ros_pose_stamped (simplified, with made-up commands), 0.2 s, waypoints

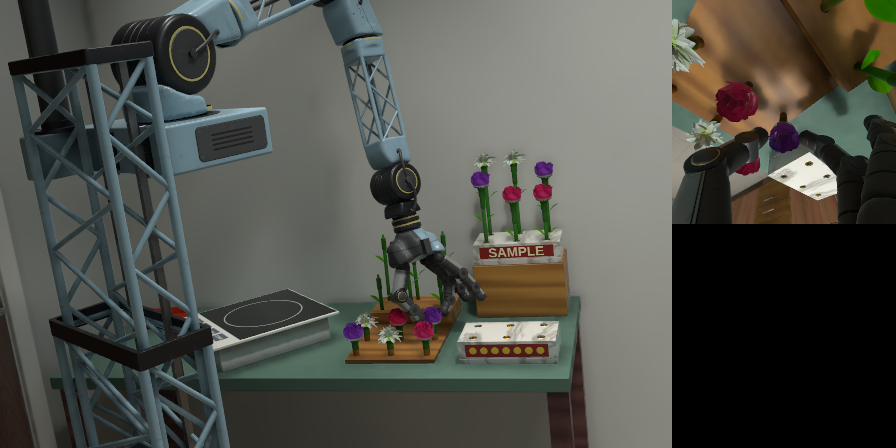R 537 -96 74, -3 -25 -97, 96 -26 4, 40, tips 0 -33 176, 30 108 169, 0 30 178, -30 108 169. Camera -715 -1321 666, 63 75 -21, 74 -66 -13
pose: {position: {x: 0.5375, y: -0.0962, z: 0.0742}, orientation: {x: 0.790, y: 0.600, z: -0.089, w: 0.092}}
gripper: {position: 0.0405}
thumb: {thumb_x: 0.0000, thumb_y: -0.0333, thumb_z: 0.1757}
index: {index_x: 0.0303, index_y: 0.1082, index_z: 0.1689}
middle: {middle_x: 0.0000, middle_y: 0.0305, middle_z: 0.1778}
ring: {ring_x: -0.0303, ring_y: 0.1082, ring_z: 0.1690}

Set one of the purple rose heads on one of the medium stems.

pose: {position: {x: 0.5377, y: -0.0957, z: 0.0926}, orientation: {x: 0.790, y: 0.600, z: -0.089, w: 0.092}}
gripper: {position: 0.0252}
thumb: {thumb_x: 0.0000, thumb_y: -0.0296, thumb_z: 0.1748}
index: {index_x: 0.0303, index_y: 0.1061, index_z: 0.1702}
middle: {middle_x: 0.0000, middle_y: 0.0256, middle_z: 0.1768}
ring: {ring_x: -0.0303, ring_y: 0.1061, ring_z: 0.1703}
